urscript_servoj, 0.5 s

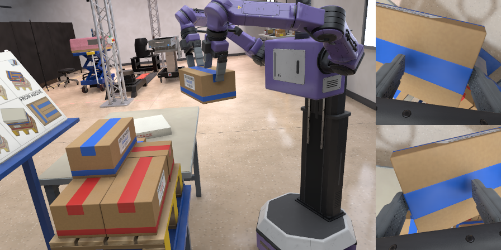R joints 134 23 58 74 -7 -93 72, 560 -67 404, 3 35 -94, 10 93 35, 94. L joints 124 27 70 65 -9 -108 66, 578 108 404, -4 -35 -94, 9 93 -35, 94. Torso joints 710. Base. Camera 1093 1028 565, -37 -87 -32, -90 42 -9
servoj([2.3451, 0.4002, 1.0153, 1.2850, -0.1135, -1.6231, 1.2601]) # right
rq_move(0) # right
servoj([2.1677, 0.4630, 1.2242, 1.1356, -0.1533, -1.8916, 1.1515]) # left
rq_move(0) # left
set_torso([0.710])
set_base([0.000, 0.000, 0.0000])

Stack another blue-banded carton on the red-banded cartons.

servoj([2.3338, 0.4029, 1.0298, 1.2859, -0.1125, -1.5881, 1.2436]) # right
servoj([2.1541, 0.4578, 1.2387, 1.1314, -0.1376, -1.8693, 1.1407]) # left
set_base([0.037, 0.000, -0.0083])
